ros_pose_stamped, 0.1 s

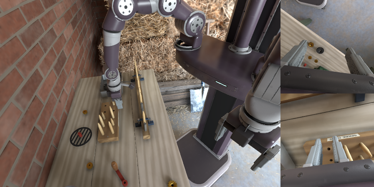R 433 -292 83, -1 0 -100, 46 89 -1, 27. L 322 246 274, 0 0 -100, 0 100 0, 94. Base. Camera 624 291 684, -37 -65 -67, -83 56 -9
right_pose: {position: {x: 0.4327, y: -0.2915, z: 0.0830}, orientation: {x: -0.239, y: -0.971, z: 0.003, w: 0.006}}
right_gripper: {position: 0.0268}
left_pose: {position: {x: 0.3217, y: 0.2458, z: 0.2744}, orientation: {x: 0.000, y: -1.000, z: -0.001, w: 0.000}}
left_gripper: {position: 0.0940}
base: {forward: 0.0000, left: 0.0000, turn_left: 0.000}

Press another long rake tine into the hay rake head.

right_pose: {position: {x: 0.4596, y: -0.2616, z: 0.0781}, orientation: {x: -0.239, y: -0.971, z: -0.001, w: 0.005}}
left_pose: {position: {x: 0.3218, y: 0.2460, z: 0.2743}, orientation: {x: 0.000, y: -1.000, z: 0.000, w: 0.000}}
base: {forward: 0.0001, left: 0.0000, turn_left: 0.000}
